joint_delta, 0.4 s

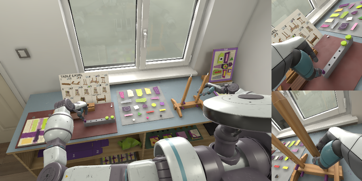R joints 54 60 -34 80 119 -44 1, 774 -389 162, 0 82 -57, 100 1 1, 14, tips 21 42 153, 29 75 154, 7 76 154. L joints 51 67 -26 80 90 -57 -31, 718 598 137, 1 -4 -100, -90 44 -3, 13, tips 21 -35 153, 23 -82 155, 8 -54 93. Torso joints 478. Base. Camera -140 383 1112, 73 -16 -67, -19 -98 2

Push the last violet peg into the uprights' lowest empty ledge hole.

R499497498494499497496486t498526490i501480492m500488495 L507490478477488512501499t500500500i500500500m500500500 B500500500
